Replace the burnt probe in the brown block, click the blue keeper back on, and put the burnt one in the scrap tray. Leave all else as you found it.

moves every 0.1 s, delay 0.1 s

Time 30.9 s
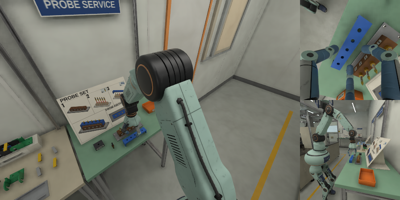C538 R473655367500600500437500577058t500463647i532519646m468518647e505532314

R500514499
R500508499
R500502500
hold
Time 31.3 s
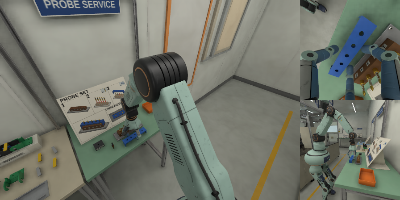C538 R473659367500600500437500577058t500463647i532519646m468518647e504533316

hold
Rt500512500i490494500m511494500
hold
Rt500513500i490494500m511494500
Rt500504498i496497498m505496497
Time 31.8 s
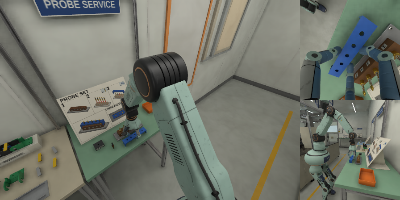C538 R473659367500600500437500577042t500471648i525515647m476515648e504533316

Rt500513494i486491493m515490492
Rt500522489i476484486m524484485
Rt500525488i476484485m525483484
Rt500527487i481483488m520482487
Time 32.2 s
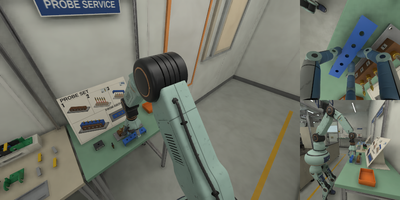C538 R473659367500600500437500577028t500472647i514513642m487513642e504533316

Rt500526488i484485490m516484489
Ri485485491m515484490
hold
R500495500499500500500
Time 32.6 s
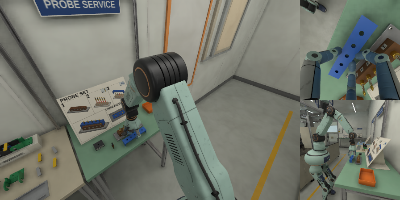C538 R473659367500600500437500577028t500472647i513513643m488513643e504533316

R500485500497500498500
R498474502495500496500i486484489m514482489
R496466505493500495500
R490470513493500495500
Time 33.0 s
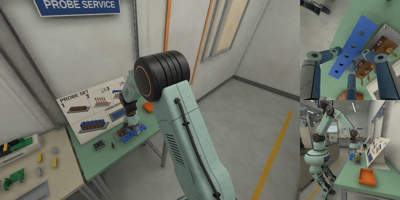C538 R472648368505600493437509577027t500472647i513513643m488513643e505532314

R480482524i487483490
R475492530
R476498529m513481489
R482503522500500500500
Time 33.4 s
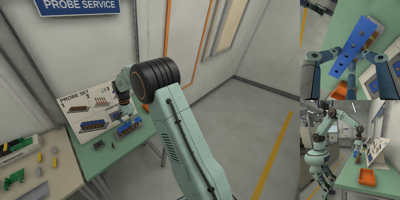C538 R463643379508599489437513577027t500471647i513513643m488513643e500540321

R490509513
R495509506i484485489m517485488
hold
R500501500
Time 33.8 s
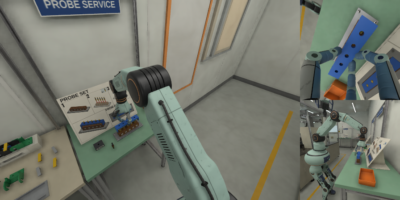C538 R460646383508599489437513577027t500472647i513513643m488513642e497545324

hold
hold
R501501500499500500500
R501504500
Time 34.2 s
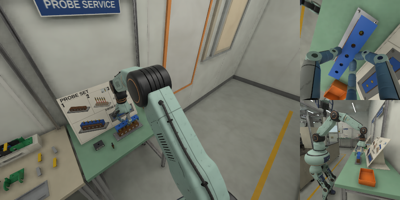C538 R460646383508599489437513577026t500472647i511513642m490513642e497545325

R501507500
R500509500
R500510500
R500510500
